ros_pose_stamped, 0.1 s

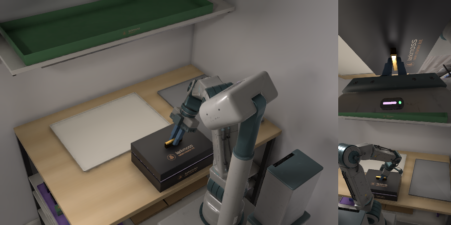R 346 11 122, 0 46 -89, -100 1 0, 13. Base. Camera -473 721 1145, 60 -49 -63, -61 -79 4
pose: {position: {x: 0.3462, y: 0.0107, z: 0.1216}, orientation: {x: -0.685, y: 0.690, z: 0.164, w: 0.167}}
gripper: {position: 0.0134}
base: {forward: 0.0000, left: 0.0000, turn_left: 0.000}

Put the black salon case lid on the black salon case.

pose: {position: {x: 0.3461, y: 0.0108, z: 0.1165}, orientation: {x: -0.685, y: 0.690, z: 0.164, w: 0.169}}
gripper: {position: 0.0003}
